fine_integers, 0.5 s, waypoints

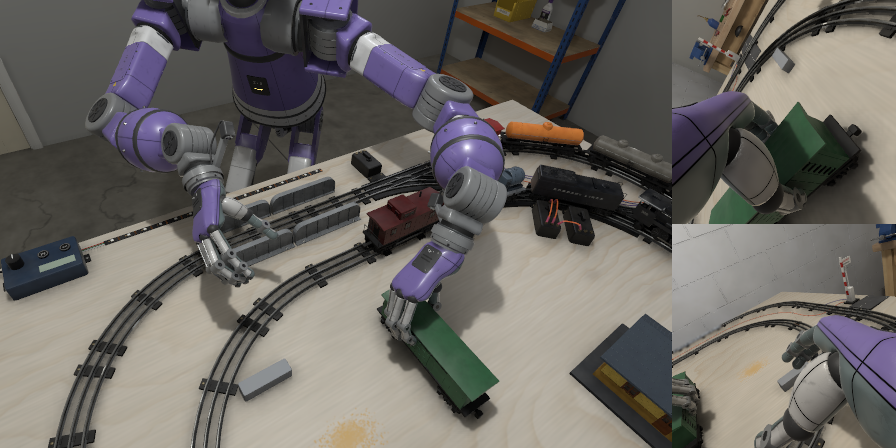R 620 200 129, 12 82 -55, 99 -9 8, 82, tips 15 -2 124, 21 95 125, 4 96 125, -12 96 122. L 635 467 56, 25 23 -94, -68 74 0, 47, tips 15 -16 124, 21 -78 125, 4 -78 125, -12 -77 122. Camera 1046 377 642, -71 -10 -70, -20 98 7
62022,20031,12873,-16989,-16237,-9919,8210,1500,-164,12429,2106,9540,12534,404,9551,12531,-1243,9608,12164,63462,46707,5572,-10181,26190,1822,4691,1536,-1585,12413,2109,-7769,12544,414,-7783,12509,-1242,-7722,12198

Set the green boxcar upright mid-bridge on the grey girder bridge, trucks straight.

62007,20018,12879,-16982,-16235,-9911,8202,1512,-193,12425,2101,9483,12573,398,9600,12533,-1249,9590,12166,63535,46011,5573,-10585,26050,1901,3191,1721,-4189,11826,2097,-6333,12248,415,-6886,12321,-1240,-7345,12092
